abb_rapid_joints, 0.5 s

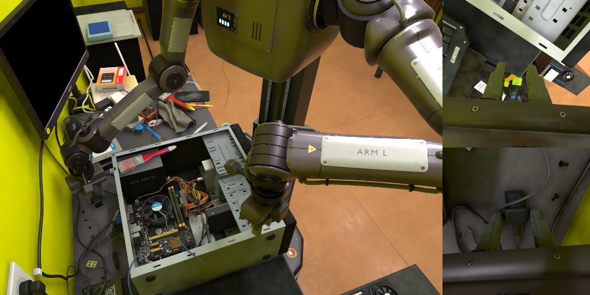R joints 11 4 16 54 -1 -66 87, 458 -338 18, 0 0 -100, 98 -22 0, 36. L joints 55 63 -83 128 -80 -27 62, 301 218 268, 0 0 -100, -100 1 0, 27. Torso joints 933. Base. Camera 635 401 901, -51 -47 -72, -67 74 0
T_ROB_R: MoveAbsJ [11.4,3.6,16.1,53.9,-1.3,-65.6,87.3], vmax, fine, tool0;
T_ROB_R: g_MoveTo 36.5;
T_ROB_L: MoveAbsJ [55.3,62.7,-82.7,128.1,-80.3,-27.0,61.7], vmax, fine, tool0;
T_ROB_L: g_MoveTo 27.0;
Set_torso [932.9];
Set_base [0.0,0.0,0.0];

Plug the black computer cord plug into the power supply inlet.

T_ROB_R: MoveAbsJ [11.4,3.6,16.1,53.9,-1.2,-65.7,87.3], vmax, fine, tool0;
T_ROB_R: g_MoveTo 14.5;
Set_base [0.0,0.1,0.0];
